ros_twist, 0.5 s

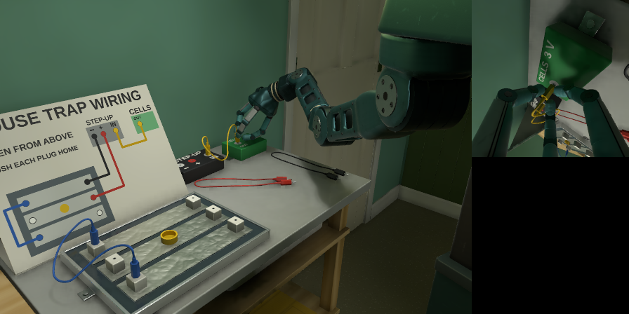R 720 -71 71, 19 57 -80, -96 -6 -27, 20, tips 0 -20 152, 14 8 151, -17 10 152. Camera -305 535 510, 80 -46 -40, -50 -87 0

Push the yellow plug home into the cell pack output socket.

twist: {linear: {x: 0.004, y: 0.011, z: 0.004}, angular: {x: -0.68, y: 0.23, z: -0.02}}
gripper: {position: 0.025}
thumb: {thumb_x: 0.000, thumb_y: 0.000, thumb_z: 0.000}
index: {index_x: 0.003, index_y: 0.001, index_z: 0.000}
middle: {middle_x: 0.000, middle_y: 0.000, middle_z: 0.000}
